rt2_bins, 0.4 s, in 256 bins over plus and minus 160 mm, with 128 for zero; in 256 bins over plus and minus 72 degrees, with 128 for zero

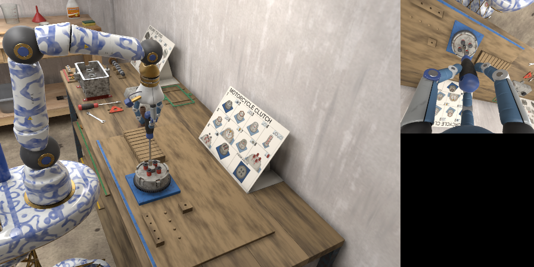R 402 -71 325, 2 9 -100, 22 97 9, 29, tips 0 -20 148, 20 13 150, -20 12 150. Base. Camera -36 -923 919, 51 66 -56, 82 -57 7

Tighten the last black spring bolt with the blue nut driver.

0 126 123 128 128 129 194 230 128 128 128 128 128 128 128 128 128 128 128 128
